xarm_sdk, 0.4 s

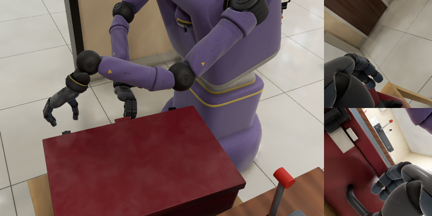R 574 230 95, 32 55 -77, 8 79 60, 33, tips 17 16 106, 26 64 107, 7 64 107. L 784 228 176, 1 17 -99, -99 12 1, 50, tips 16 -8 106, 26 -73 107, 7 -73 107. Camera 879 999 875, -37 -65 -66, -89 46 5
right.set_servo_cartesian([574.5, 229.9, 95.2, 142.1, 12.2, 164.6])
right.set_gripper_position(335)
right.move_thumb(17.0, 16.3, 105.9)
right.move_index(26.3, 64.4, 106.6)
right.move_middle(7.2, 64.4, 106.6)
left.set_servo_cartesian([783.8, 227.7, 175.7, 179.6, 9.9, -96.7])
left.set_gripper_position(510)
left.move_thumb(16.2, -7.7, 105.8)
left.move_index(26.3, -72.9, 106.5)
left.move_middle(7.2, -72.9, 106.5)

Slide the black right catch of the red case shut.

right.set_servo_cartesian([586.5, 249.3, 64.0, 141.6, 12.1, 165.0])
right.set_gripper_position(206)
right.move_thumb(17.0, 23.6, 105.8)
right.move_index(26.3, 58.4, 106.5)
right.move_middle(7.2, 58.4, 106.6)
left.set_servo_cartesian([783.4, 236.3, 154.3, 179.6, 9.8, -96.2])
left.set_gripper_position(513)
left.move_thumb(16.4, -7.4, 105.8)
left.move_index(26.3, -72.6, 106.6)
left.move_middle(7.2, -72.7, 106.6)
